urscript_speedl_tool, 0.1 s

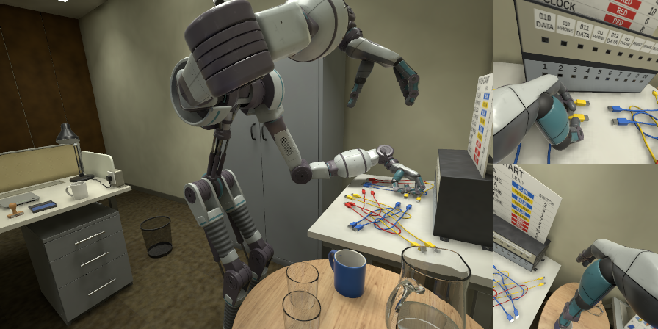R 366 17 696, 1 100 -1, 80 -1 -59, 119, tips 21 -14 152, 30 130 154, 6 130 154. L 713 459 1059, -38 73 -57, -84 0 55, 7, tips 24 -39 133, 27 -78 136, 8 -54 93. Base. Camera 1251, -2 24 97, 100 7 0

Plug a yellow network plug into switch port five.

speedl(in_tool([0.000, 0.000, 0.000, 0.00, 0.00, 0.00]), a=5) # right
rq_move(0) # right
set_thumb([0.000, 0.000, 0.000]) # right
set_index([0.000, 0.000, 0.000]) # right
set_middle([0.000, 0.000, 0.000]) # right
speedl(in_tool([-0.008, 0.002, 0.030, 0.02, -0.01, 0.00]), a=5) # left
rq_move(241) # left
set_thumb([0.000, 0.000, 0.000]) # left
set_index([0.000, 0.000, 0.000]) # left
set_middle([0.000, 0.000, 0.000]) # left
set_base([0.000, 0.000, 0.00])
